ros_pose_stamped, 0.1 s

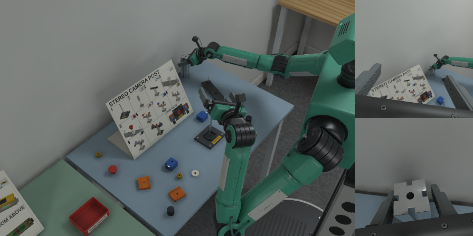R 875 -434 91, 81 2 -59, 2 -100 -1, 58. L 440 222 551, 66 -75 -7, -71 -59 -38, 110. Base. Camera 126 1168 1444, 31 -63 -71, -90 -44 0
right_pose: {position: {x: 0.8755, y: -0.4336, z: 0.0906}, orientation: {x: -0.891, y: -0.008, z: -0.453, w: 0.008}}
right_gripper: {position: 0.0581}
left_pose: {position: {x: 0.4404, y: 0.2221, z: 0.5506}, orientation: {x: 0.597, y: -0.424, z: 0.663, w: 0.156}}
left_gripper: {position: 0.1100}
base: {forward: 0.0000, left: 0.0000, turn_left: 0.000}

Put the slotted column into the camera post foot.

right_pose: {position: {x: 0.8753, y: -0.4335, z: 0.0904}, orientation: {x: -0.891, y: -0.006, z: -0.453, w: 0.007}}
left_pose: {position: {x: 0.4404, y: 0.2222, z: 0.5506}, orientation: {x: 0.597, y: -0.424, z: 0.663, w: 0.155}}
